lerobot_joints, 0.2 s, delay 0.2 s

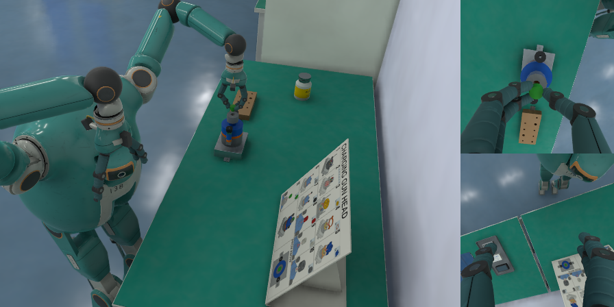R joints -6 147 55 101 -34 94 139, 322 -187 395, 0 0 -100, 0 100 0, 126, tips 0 -75 146, 12 74 147, -12 74 147. L joints 70 129 -59 124 117 -80 38, 277 462 202, 0 -1 -100, -93 -37 1, 13, tips 0 16 145, 12 -15 146, -12 -14 147. Torso joints 467. Base. Camera 867 -711 1067, -35 69 -64, 88 47 3
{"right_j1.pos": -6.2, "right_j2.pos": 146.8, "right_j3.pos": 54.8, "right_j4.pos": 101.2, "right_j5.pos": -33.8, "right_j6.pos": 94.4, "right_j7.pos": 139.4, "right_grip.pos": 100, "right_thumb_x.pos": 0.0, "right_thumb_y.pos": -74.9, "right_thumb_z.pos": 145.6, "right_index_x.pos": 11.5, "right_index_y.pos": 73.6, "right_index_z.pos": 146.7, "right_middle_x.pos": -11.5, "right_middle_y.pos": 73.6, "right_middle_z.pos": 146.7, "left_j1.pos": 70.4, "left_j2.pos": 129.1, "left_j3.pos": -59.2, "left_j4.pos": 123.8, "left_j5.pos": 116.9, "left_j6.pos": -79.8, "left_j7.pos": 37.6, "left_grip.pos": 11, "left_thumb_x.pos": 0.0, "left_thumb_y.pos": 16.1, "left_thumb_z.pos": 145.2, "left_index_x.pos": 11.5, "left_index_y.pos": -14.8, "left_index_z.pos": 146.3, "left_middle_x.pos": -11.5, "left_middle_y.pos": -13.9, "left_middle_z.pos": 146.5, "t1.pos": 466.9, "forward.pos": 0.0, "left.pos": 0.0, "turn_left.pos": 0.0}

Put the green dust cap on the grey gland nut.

{"right_j1.pos": -6.2, "right_j2.pos": 146.8, "right_j3.pos": 54.8, "right_j4.pos": 101.1, "right_j5.pos": -33.8, "right_j6.pos": 94.4, "right_j7.pos": 139.4, "right_grip.pos": 100, "right_thumb_x.pos": 0.0, "right_thumb_y.pos": -74.9, "right_thumb_z.pos": 145.6, "right_index_x.pos": 11.5, "right_index_y.pos": 73.6, "right_index_z.pos": 146.8, "right_middle_x.pos": -11.5, "right_middle_y.pos": 73.6, "right_middle_z.pos": 146.8, "left_j1.pos": 69.9, "left_j2.pos": 128.9, "left_j3.pos": -59.8, "left_j4.pos": 124.3, "left_j5.pos": 116.1, "left_j6.pos": -78.8, "left_j7.pos": 37.8, "left_grip.pos": 0, "left_thumb_x.pos": 0.0, "left_thumb_y.pos": 4.9, "left_thumb_z.pos": 140.8, "left_index_x.pos": 11.5, "left_index_y.pos": -6.5, "left_index_z.pos": 143.2, "left_middle_x.pos": -11.5, "left_middle_y.pos": -4.2, "left_middle_z.pos": 143.3, "t1.pos": 466.9, "forward.pos": 0.0, "left.pos": 0.0, "turn_left.pos": 0.0}
